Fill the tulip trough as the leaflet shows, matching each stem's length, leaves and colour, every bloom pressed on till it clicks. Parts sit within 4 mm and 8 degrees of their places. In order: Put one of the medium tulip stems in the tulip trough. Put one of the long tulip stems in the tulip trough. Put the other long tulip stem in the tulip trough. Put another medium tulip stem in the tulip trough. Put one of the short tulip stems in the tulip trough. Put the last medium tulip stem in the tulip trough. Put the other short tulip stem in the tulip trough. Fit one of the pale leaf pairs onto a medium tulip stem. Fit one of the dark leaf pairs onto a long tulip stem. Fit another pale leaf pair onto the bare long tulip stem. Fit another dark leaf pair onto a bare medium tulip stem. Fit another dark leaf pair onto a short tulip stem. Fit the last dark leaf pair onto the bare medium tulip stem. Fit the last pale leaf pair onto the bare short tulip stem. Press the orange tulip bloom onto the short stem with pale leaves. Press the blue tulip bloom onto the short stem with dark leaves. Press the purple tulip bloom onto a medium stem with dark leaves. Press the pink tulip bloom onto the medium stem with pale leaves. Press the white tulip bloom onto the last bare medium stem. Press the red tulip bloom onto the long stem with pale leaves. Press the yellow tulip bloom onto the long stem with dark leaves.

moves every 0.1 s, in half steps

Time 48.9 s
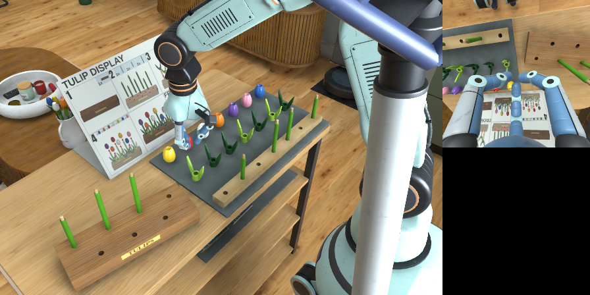C543 R480655424503600501402503481015t500483645i512507645m487507644e546547394

R586510558500494500500i506503502
R586510558500494500500
R587510556500494500500
R585510556
R585508556502496500500
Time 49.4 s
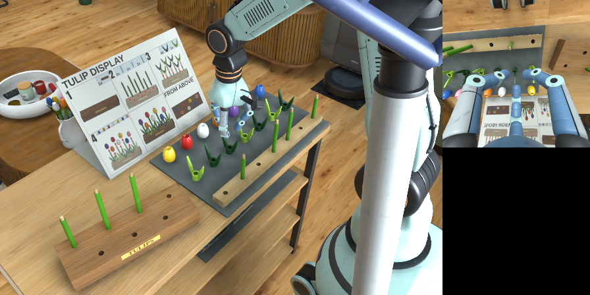C543 R503658440501600500403501476025t500479647i518510647m482510647e555544394

R586510558500494500500
R585510556500494500500
R584510558500494498500
R583512555502494498500
R571514549502496500500
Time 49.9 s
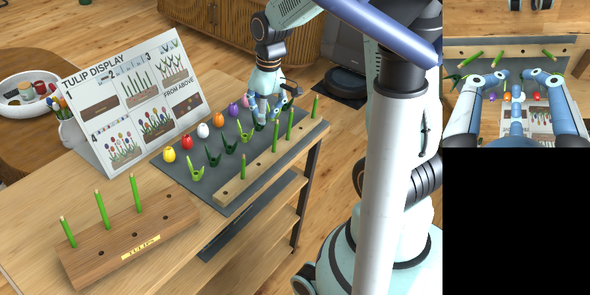C543 R526661456500600500404500470025t500479647i518510647m482510647e559543396

R556516538500496500500
R533516524
R513514511
R504508502
R502504500
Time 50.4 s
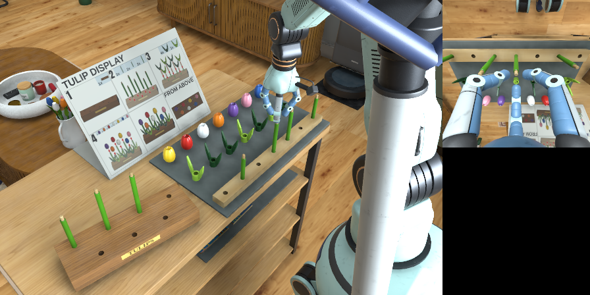C543 R534664461500600499405499469025t500479647i518510647m482510647e559545401

hold
hold
hold
R500512500
R500526500
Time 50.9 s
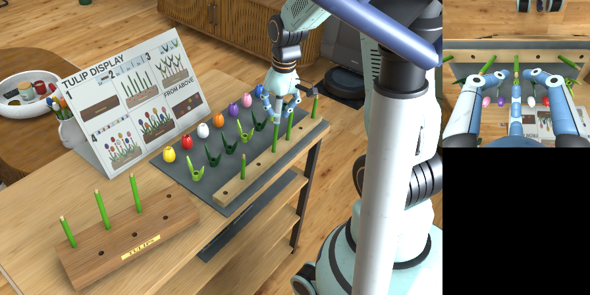C543 R535665461500600500405500469025t500479647i518510647m482510647e558545401

R500540500
R500548500t500501500i499500500m501499500
R500542500502500498500t500504498i494497497m506496497
R500530500t500501500i499500500m501499500
R500516500t500505498i494497497m506497497
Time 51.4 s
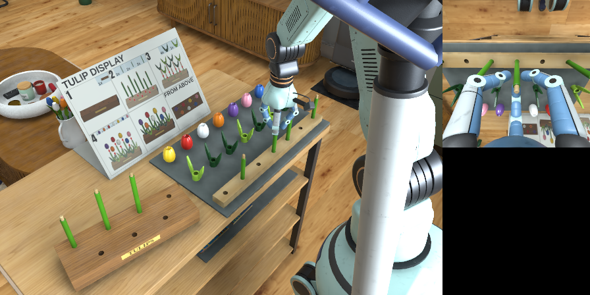C543 R535676462501600500405501469019t500481646i515509645m485508646e555548408

Rt500508497i491495495m509495495
Rt500499501i501500501m498501501
Rt500501502i501500503m500500503
Rt500498501i502501502m498501502
Rt500508496i491495495m510494495
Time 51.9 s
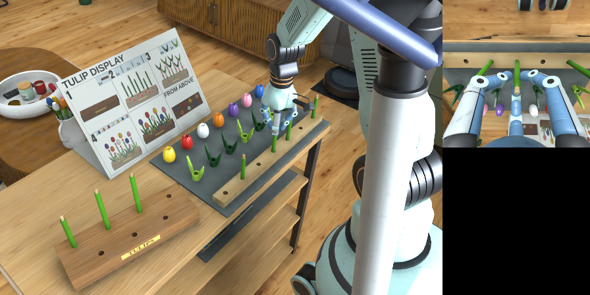C543 R535677462501600501405501469014t500484646i513508646m488507646e555548408

Rt500515493i482490489m518489489
Rt500502502i499499502m502499502
Rt500501500i499499500m502499499
Rt500506496i491495495m509494494
R500502500t500512492i483490488m517490487
